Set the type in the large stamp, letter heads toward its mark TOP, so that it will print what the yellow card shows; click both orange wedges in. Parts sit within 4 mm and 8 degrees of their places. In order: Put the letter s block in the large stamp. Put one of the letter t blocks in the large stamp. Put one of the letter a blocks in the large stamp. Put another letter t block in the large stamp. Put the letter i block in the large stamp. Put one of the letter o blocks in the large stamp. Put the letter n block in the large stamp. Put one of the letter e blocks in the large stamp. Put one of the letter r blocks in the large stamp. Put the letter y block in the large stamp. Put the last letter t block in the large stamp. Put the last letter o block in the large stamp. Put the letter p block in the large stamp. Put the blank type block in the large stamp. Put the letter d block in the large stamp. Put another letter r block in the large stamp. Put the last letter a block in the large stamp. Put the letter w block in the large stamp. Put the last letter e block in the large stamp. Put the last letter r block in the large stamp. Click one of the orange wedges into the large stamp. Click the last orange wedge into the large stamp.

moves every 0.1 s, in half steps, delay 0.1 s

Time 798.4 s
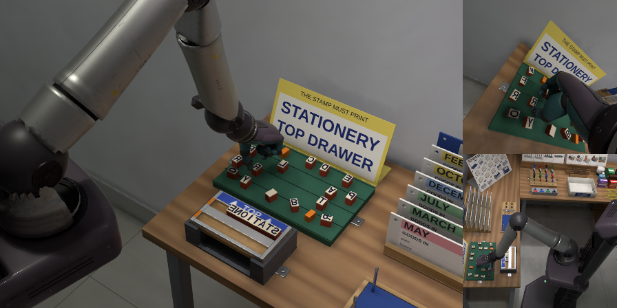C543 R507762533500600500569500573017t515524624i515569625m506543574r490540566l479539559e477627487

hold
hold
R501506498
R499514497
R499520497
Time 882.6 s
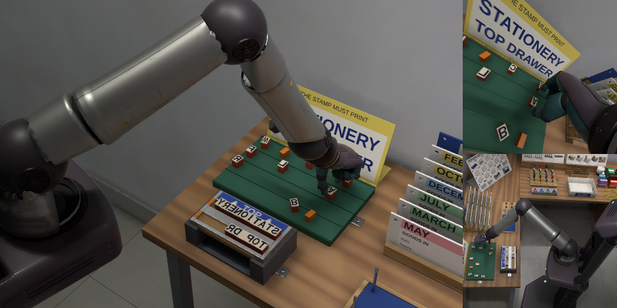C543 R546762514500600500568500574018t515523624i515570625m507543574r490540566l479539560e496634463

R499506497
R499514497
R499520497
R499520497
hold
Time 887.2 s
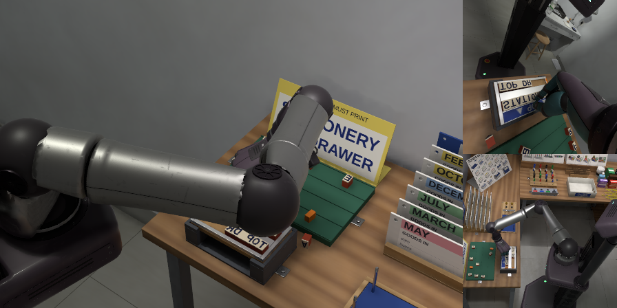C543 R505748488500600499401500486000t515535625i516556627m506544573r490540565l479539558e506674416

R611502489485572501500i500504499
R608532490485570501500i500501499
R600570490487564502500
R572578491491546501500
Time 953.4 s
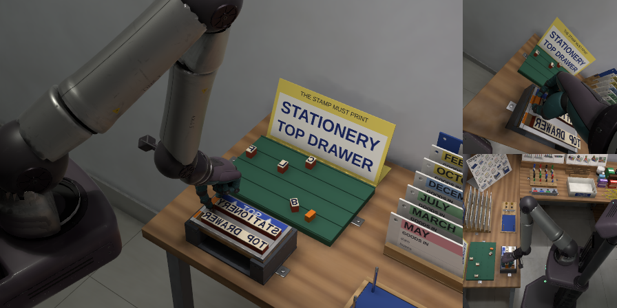C543 R484757499500600500560500580008t515530624i516562626m506544570r490540561l479540556e488620462

R499494497
Rm500500497r500501497l500500498
hold
Rm500500497r500501498l500501498
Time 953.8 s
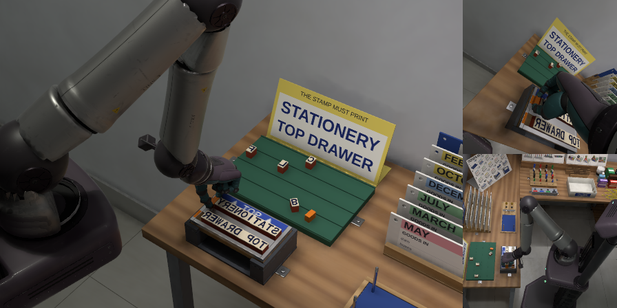C543 R484756499500600500560500580008t515530625i515563626m507544566r490541558l479540553e487620462

hold
hold
R499500497t500505499i500495499
R499502497t500499500i500499500m500500501l500500501
Rt500498500i500502500
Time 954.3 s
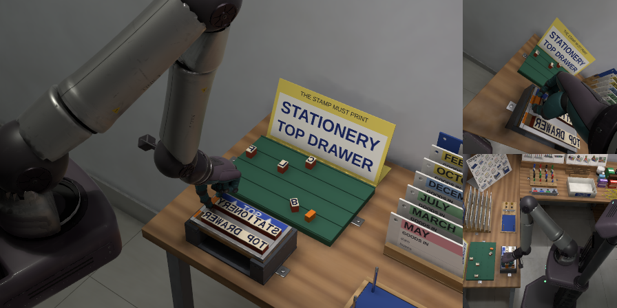C543 R484757499500600500560500580009t515530625i515563626m507544564r491541557l479541552e487620462

Rt500496500i500504500
R501490498t500493500i500507499m500500502r500499502l500500501
R498482499t500495500l500500503
R498472499t500498500i500503500m500497504r500499505l501498505
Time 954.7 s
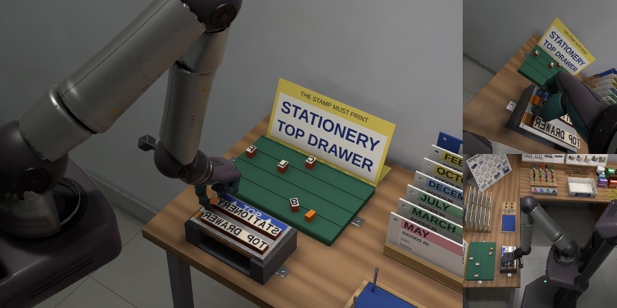C543 R484756499500600500560500580017t515524625i515569626m507544566r491541558l478541553e487620462

R501470498m500500506
R513470498i500499500m500500506
R532476498500502500500m500500503r500500502l500500502
R564484497500504500500m500500502r500500502
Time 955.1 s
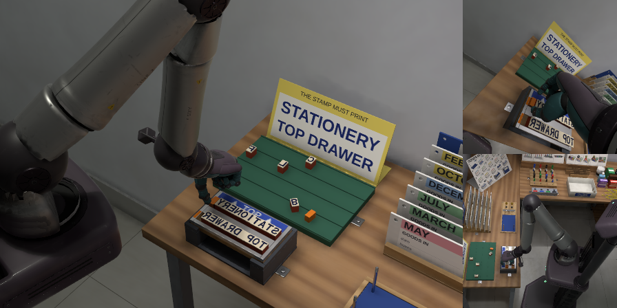C543 R485752499500600500560500580018t515524625i515570626m507543572r491540562l479539558e484615460

R597492497500508500500m499501502
R628496494500510500500r499500502l500500501
R643500493500510500500
R651508493500510500500
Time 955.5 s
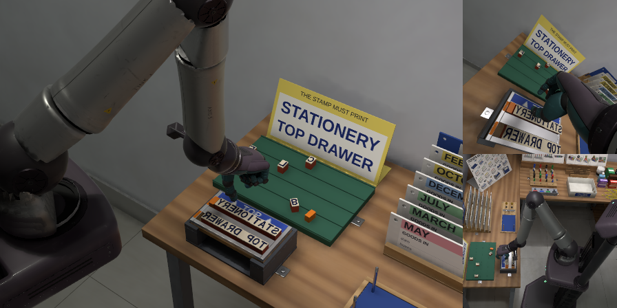C543 R501750499500600500564500577018t515524625i515570626m506544574r490540565l479539559e485613454

R651520493500512500500
R638542494500510500500
R619556496501510498500
R583550497
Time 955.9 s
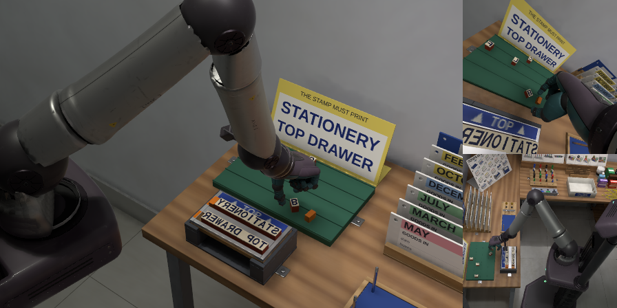C543 R525755498499600500568501573018t515524625i515570626m506544574r490540565l478539560e491620447

R549534497501504498500
R521520498
R507514498
R501512498
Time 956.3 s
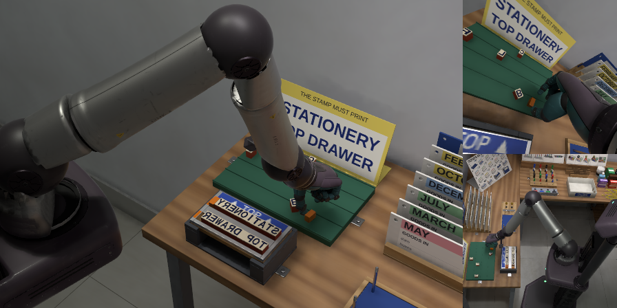C543 R534761497500600500570500572018t515524625i515570626m506544574r490540565l478539560e497628445

R498508499
R498504499
hold
hold
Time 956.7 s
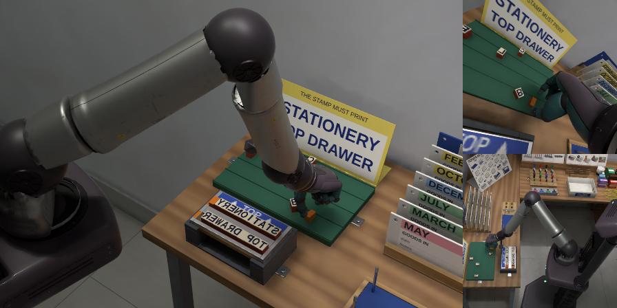C543 R534762497500600500570500572018t515524625i515570626m506544574r490540565l478539560e498630446

hold
R498510499
R498520499
R498526499
R498524499
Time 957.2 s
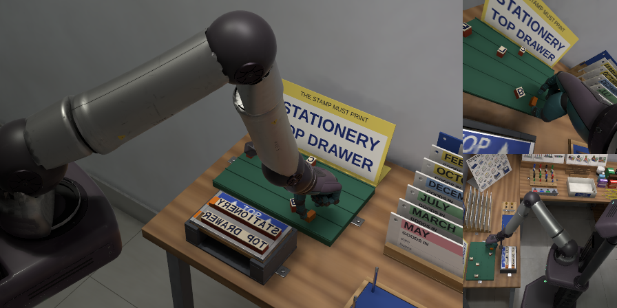C543 R534764497500600500570500572018t515524625i515570626m506544574r490540565l478539560e498631446

hold
hold
hold
R498500499
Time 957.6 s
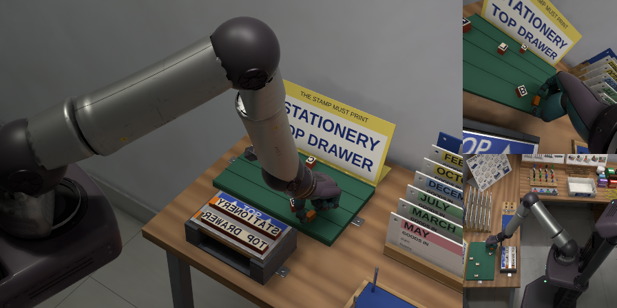C543 R534767497500600500570500572018t515524625i515570626m506544574r490540565l478539560e500634447

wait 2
R498500499t500506500i500495500
R498502499
Rt500506500i500494500
Rt500505500i500494500
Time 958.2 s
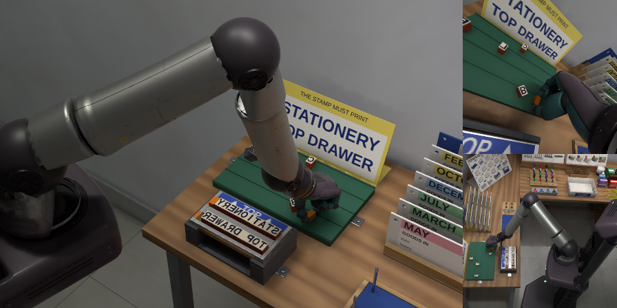C543 R534767498500600500570500572011t515529625i515566626m506544574r490540565l478539560e500634447

R498492499t500505500i500494500
R498484499t500504499i500495499
R498468499t501510496i502490496m500500497r500501498l501500498
R496452499t502517494i503484494r500500497
